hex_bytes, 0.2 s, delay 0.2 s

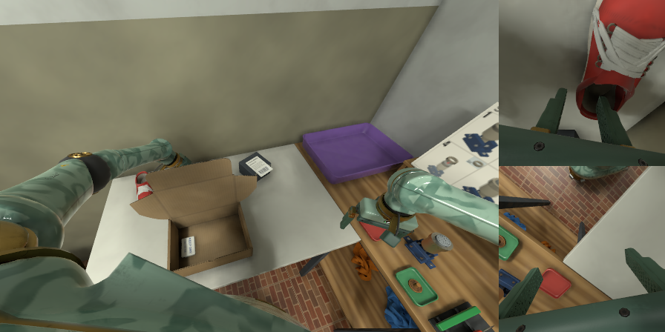R 335 503 206, 0 100 0, -94 0 33, 110. L -254 642 518, 40 91 11, -29 1 96, 40. Base. Camera 701, 0 74 68, 100 0 0

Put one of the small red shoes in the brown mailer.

80080080080080080000081D80183C800800800A28800800800
